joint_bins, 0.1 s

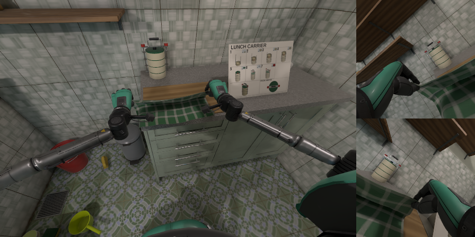R joints 29 56 -41 102 -31 -31 91, 631 -283 1017, 77 1 -64, 64 0 77, 0, tips 13 41 125, 17 51 125, 6 45 63, -10 43 56, -22 42 51. L joints 57 39 -77 102 -28 -60 95, 625 90 1019, 77 -3 -64, -64 -1 -77, 0, tips 11 -40 125, 17 -51 125, 6 -45 63, -10 -43 56, -22 -42 51. Torso joints 323. Base. Head -12 42. Camera 104 -17 1382, 69 -15 -71, -21 -98 1

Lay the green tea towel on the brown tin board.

116 127 134 131 111 127 140 0 128 128 128 128 128 128 128 128 128 128 128 128 128 128 128 123 129 126 131 117 123 134 0 128 128 128 128 128 128 128 128 128 128 128 128 128 128 128 128 128 128 128 128 128
